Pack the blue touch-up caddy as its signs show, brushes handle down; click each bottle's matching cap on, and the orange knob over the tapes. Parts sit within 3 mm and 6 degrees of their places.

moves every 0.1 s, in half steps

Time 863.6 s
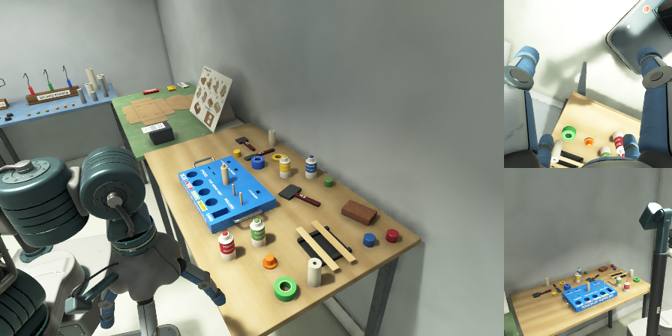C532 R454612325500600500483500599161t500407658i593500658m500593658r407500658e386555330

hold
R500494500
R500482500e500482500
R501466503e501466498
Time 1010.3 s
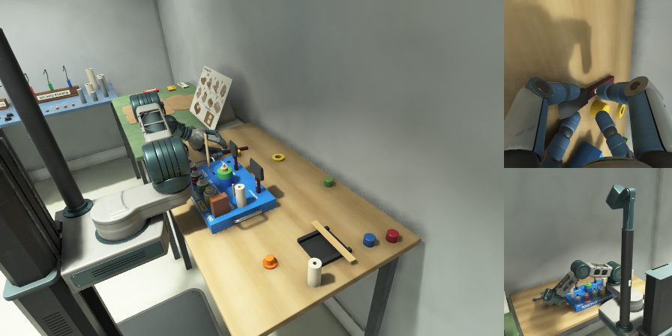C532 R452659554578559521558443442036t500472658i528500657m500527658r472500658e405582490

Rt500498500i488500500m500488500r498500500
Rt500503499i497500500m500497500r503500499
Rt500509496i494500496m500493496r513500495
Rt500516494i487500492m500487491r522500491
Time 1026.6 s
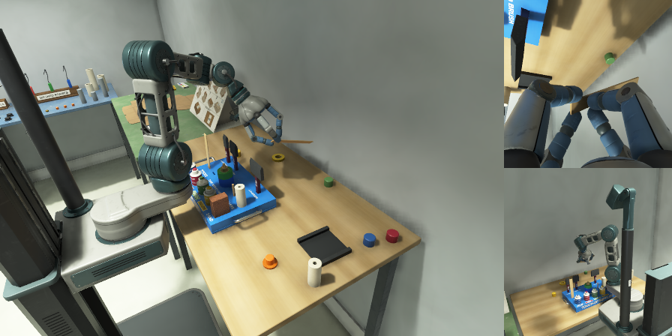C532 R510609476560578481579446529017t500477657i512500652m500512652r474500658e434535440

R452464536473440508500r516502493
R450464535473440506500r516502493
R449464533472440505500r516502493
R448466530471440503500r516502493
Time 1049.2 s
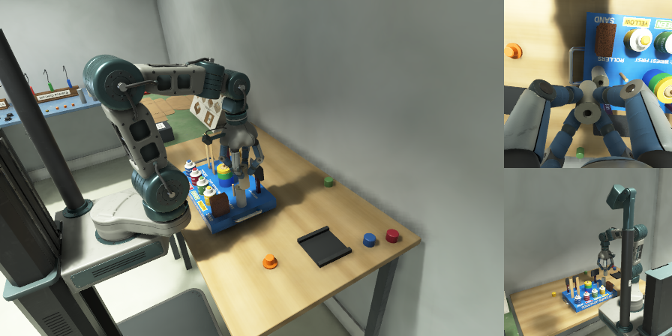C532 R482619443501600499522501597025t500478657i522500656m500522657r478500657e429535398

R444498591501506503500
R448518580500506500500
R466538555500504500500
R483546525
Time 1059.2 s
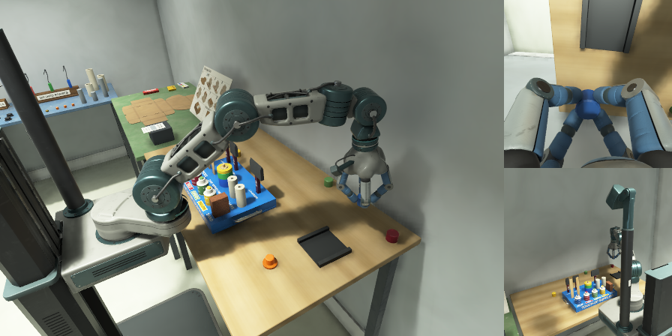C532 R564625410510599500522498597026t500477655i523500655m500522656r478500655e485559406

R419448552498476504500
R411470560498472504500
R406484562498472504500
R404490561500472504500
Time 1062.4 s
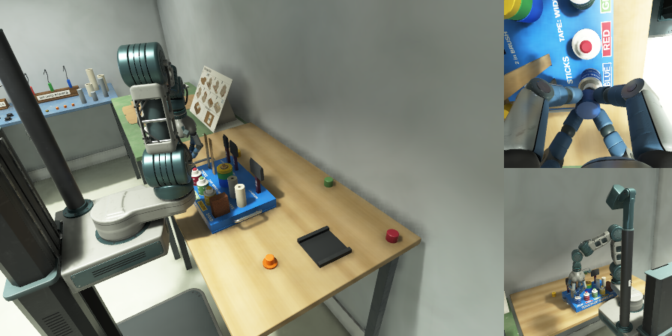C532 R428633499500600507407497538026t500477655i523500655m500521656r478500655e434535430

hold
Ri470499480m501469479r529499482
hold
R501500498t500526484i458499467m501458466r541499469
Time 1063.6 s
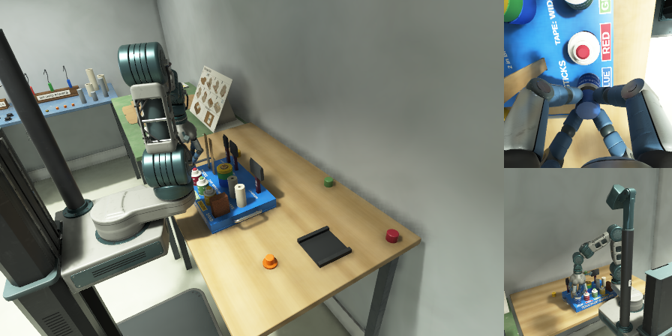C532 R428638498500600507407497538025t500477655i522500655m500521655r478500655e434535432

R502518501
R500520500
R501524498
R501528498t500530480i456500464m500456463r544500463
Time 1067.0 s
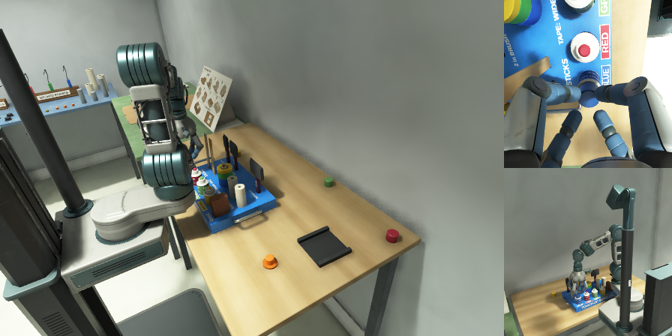C532 R428633497499600507407497538032t500474655i526500655m500524655r475500656e434535429

R513398499500504500500t500499501i502500501m500505502r497500501
R525394498500508500500t500496502i504500501m500506502r495500501
R540398493499514497500t500495502i505500502m500506502
R565420491499524497500m500504501r496500501
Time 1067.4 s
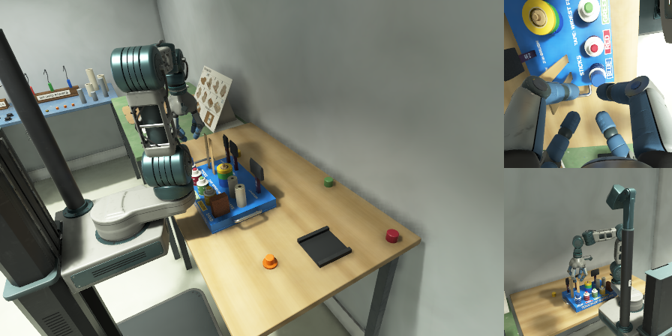C532 R433612497501600508410497543040t500471657i529500656m500529657r471500656e434535420

R585446489502530496500t500498501i503500501
R602482485502536496500
R605512484502538496500t500499500
R607532485502538494500
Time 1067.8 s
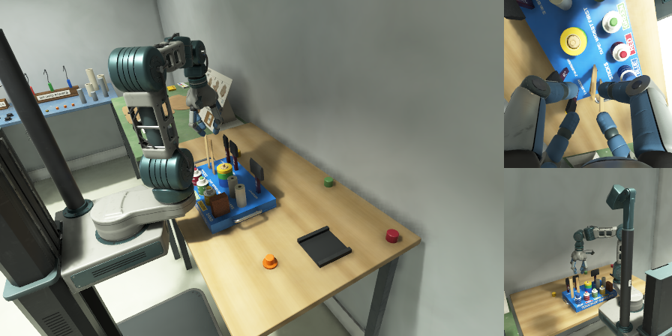C532 R456607493505600508425498567044t500469657i532500657m500531657r469500657e435535418

R605542484502536494500m500501500e518500510
R603544483502536494500e523500512
R603544483505536493500
R602544485507536494500
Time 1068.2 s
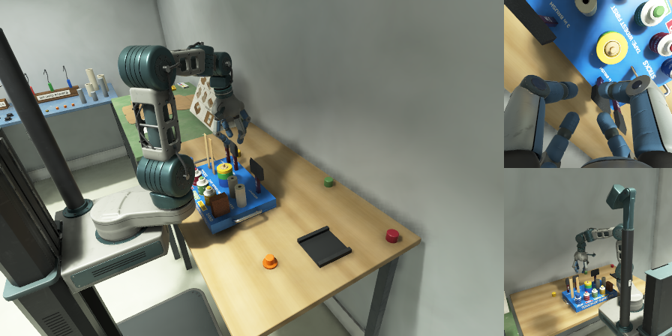C532 R476615490509599508443499582045t500468657i532500657m500532657r469500657e439535421

R602546485506536496500
R604546486506536496500
R604546486507536494500
R602544485507536494500
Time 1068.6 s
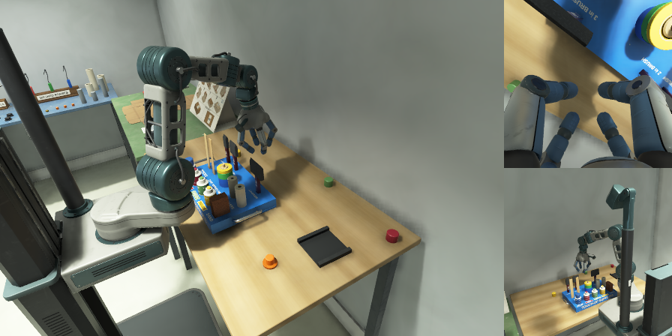C532 R497624487514599509466496594045t500468657i532500657m500532657r469500657e447537427

R602544485507536494500
R602546485509536495500
R602546485509536495500
R602544485509536495500
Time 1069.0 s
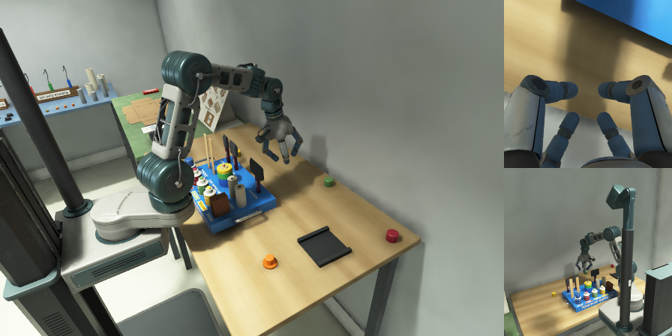C532 R522635484519598510494491599045t500468657i532500657m500532657r469500657e458542433

R604544486509536495500
R604544486509536493500
R601544487511536494500
R599544488511534496500
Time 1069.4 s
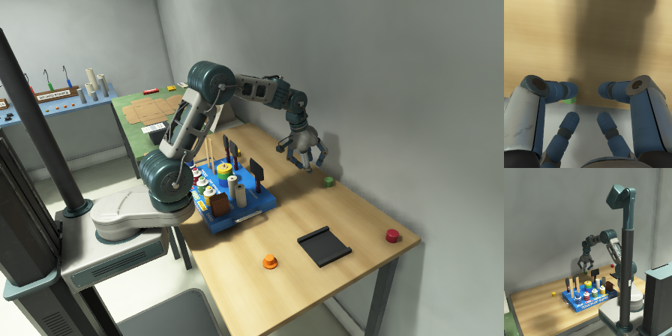C532 R541643481524596510517485597045t500468657i532500657m500532657r469500657e471551437

R592542487511532496500
R576534491509526495500
R555524493506518496500
R529512499503510497500
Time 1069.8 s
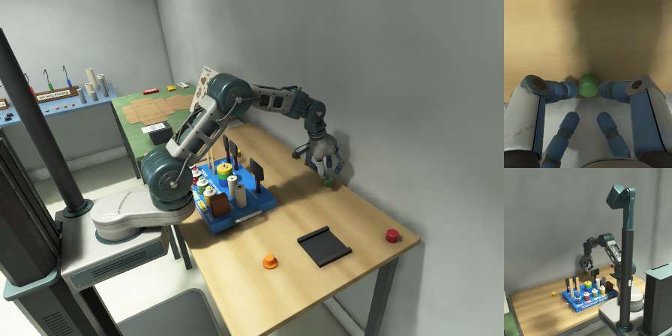C532 R557650478528596511535480591045t500468657i532500657m500532657r469500657e481560439

hold
hold
R500500500
R500506500
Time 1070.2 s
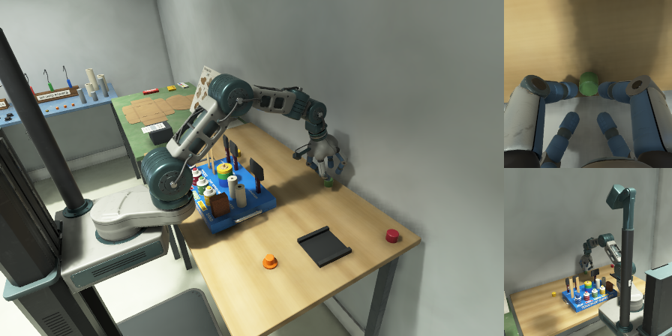C532 R559650478529595511536479591045t500468657i532500657m500532657r469500657e481560440

R502528501
R501550503
R501554503502500501500
R499540502
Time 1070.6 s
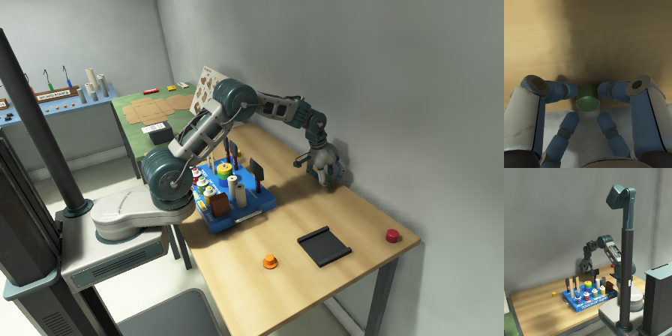C532 R559660479528595511536478591045t500468657i532500657m500532657r469500657e484564441

R498520499
hold
R500506500
Rt500504500i495500500m500495500r505500500
Rt500510500i489500500m500489500r511500500
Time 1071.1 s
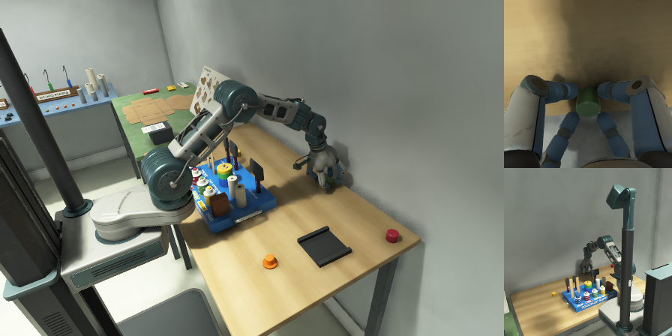C532 R559661479528595512536478590043t500470657i530500657m500531657r470500657e484565441

Rt500510500m500489500
Rt500507497i488500495m500487495r512500495
Rt500514492i477500487m500476486r524500486
Rt500521487i467500478m500466477r534500477
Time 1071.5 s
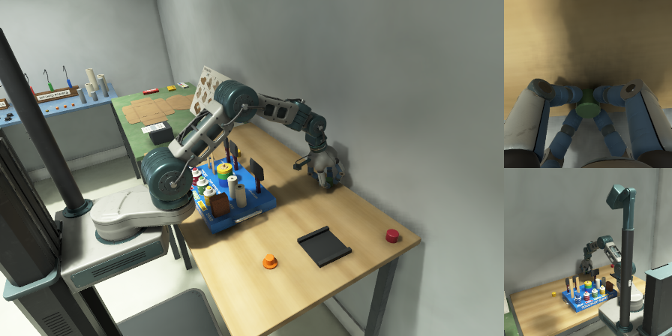C532 R559661479528595512536478591027t500477656i523500656m500523657r477500657e485565441

R500498500t500520489m500468479r533500479
R500488500t500519490i468500480m500469480r532500480
R500474500t500514493i475500486m500476486r525500486
R500460500t500512494i478500488m500479488r522500488
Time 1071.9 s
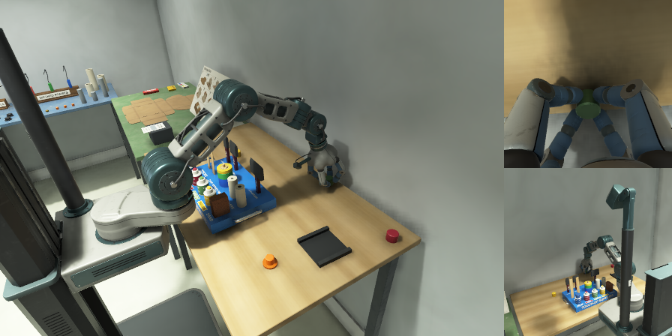C532 R559659479528595512536478591026t500478655i523500656m500523656r477500656e484564441

R500454500
R500470500
hold
hold
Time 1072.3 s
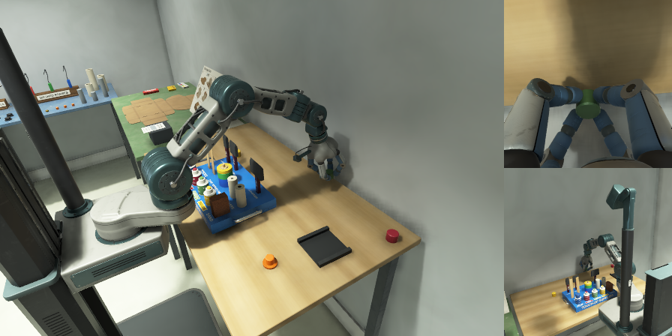C532 R559652479528595512536478591027t500477655i523500656m500523656r477500656e482561440

hold
hold
R489468500
R477436499
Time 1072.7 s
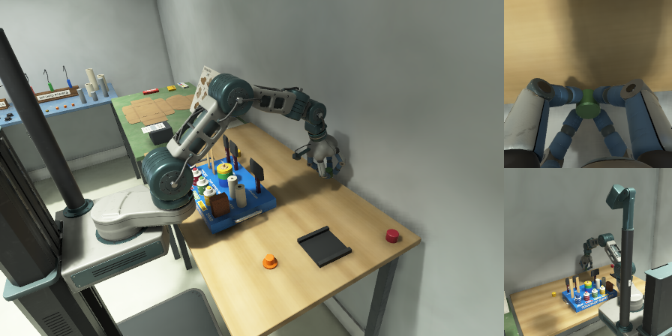C532 R558648479528595512536478591027t500477655i523500656m500523656r477500656e481560439

R452418495t500513493i476500486m500477487r524500487e454450476
R430424492499502502500e439444470
R413434491t500516492i473500484m500474485r527500484e429442467
R402444491499502502500t500518491i470500481m500470482r530500482
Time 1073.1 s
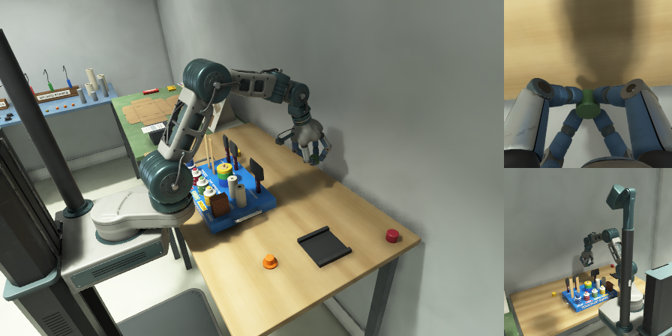C532 R545635477529595512537478590027t500477655i523500656m500523656r477500656e469548433

R395454490498502504500t500519490i468500479m500469480r532500480
R394462487498502504500
R392464488498502504500m500469481
R392464488498504504500
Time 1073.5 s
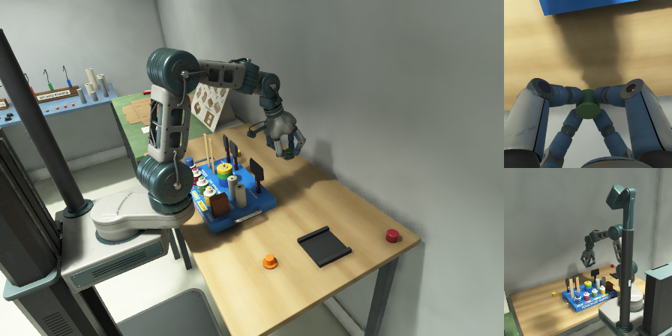C532 R522626475528595511538478590026t500478655i522500656m500523656r477500656e452539425

R391466490
R391468490498502504500
R391466490500502504500
R392464488500502504500
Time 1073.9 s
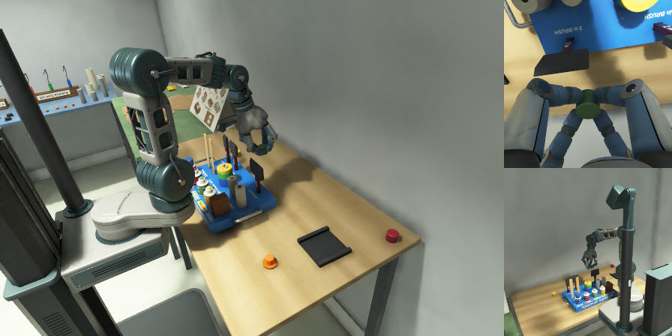C532 R497617472527596511541479589026t500478655i522500656m500523656r477500656e437535414

R392466488498502504500
R391466490498502504500e475508437
R391466490498502504500
R390468488498504504500
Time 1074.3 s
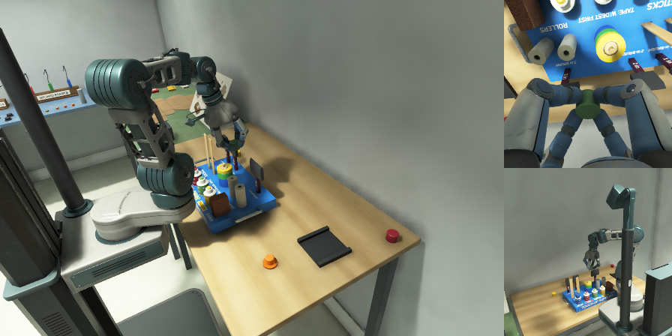C532 R474610469526596510542479588026t500478655i522500656m500523656r477500656e431537400

R387480491
R388498491498502504500
R400528490498502506500
R414556492e556506511
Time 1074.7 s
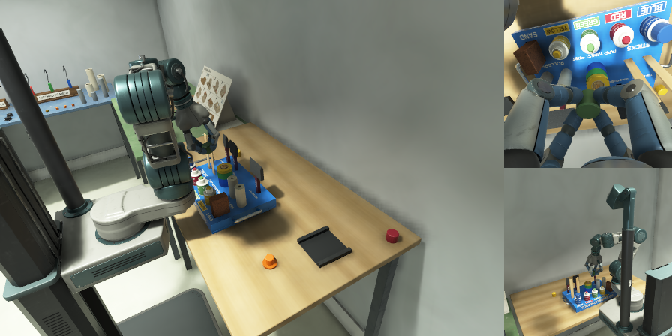C532 R454611468524596510544480587026t500478655i522500656m500523656r477500656e443543394

R437580495497502501500e523488512
R459592493e485472511
R478586495e464470513
R488566497e463474515
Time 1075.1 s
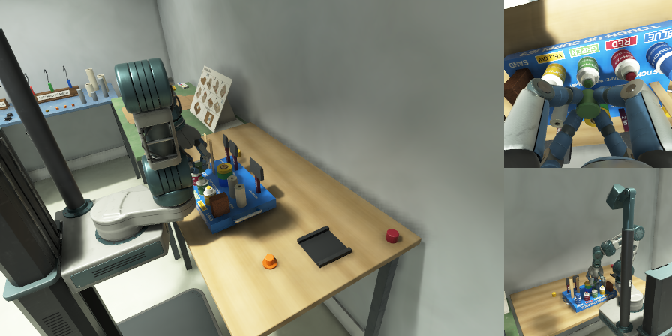C532 R445628467525596509545480587026t500478655i522500656m500523656r477500656e443538398

R496538498500500504500
hold
R500502500t500516492i471499482m500472484r529499483
Rt500511495i477499487m500479489r522499488
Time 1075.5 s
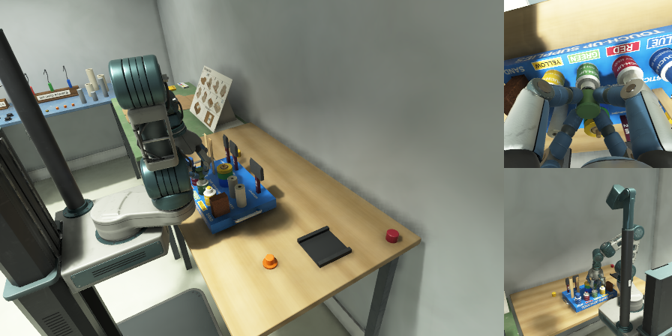C532 R444633466524597509545481587026t500477655i522500656m500523656r477500656e440537399

Rt500514494i473499484m500475486r526499485
R500502500t500520490i466499477m500467479r534499478
R499506502501500503500t500521489i465499476m500466478r535499477
R499510502i465499476r535499477
